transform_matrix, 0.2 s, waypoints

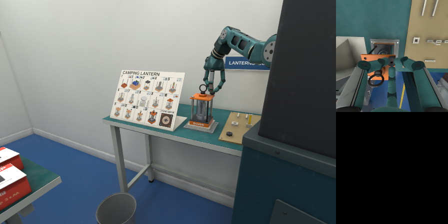R 313 445 182, 0 0 -100, -20 -98 0, 15, tips 0 -16 152, 13 8 152, -14 8 152. Base. Camera -408 41 370, 66 66 -35, 70 -72 -2
matrix: 0.980 -0.200 0.004 0.313 -0.200 -0.980 0.001 0.445 0.004 -0.001 -1.000 0.182; gripper: 0.015; thumb: 0.000 -0.016 0.152; index: 0.013 0.008 0.152; middle: -0.014 0.008 0.152
base: 0.000 0.000 0.000

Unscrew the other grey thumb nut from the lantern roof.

matrix: 0.997 0.078 0.000 0.313 0.078 -0.997 -0.006 0.445 0.000 0.006 -1.000 0.174; gripper: 0.017; thumb: 0.000 -0.016 0.153; index: 0.014 0.009 0.153; middle: -0.015 0.009 0.153
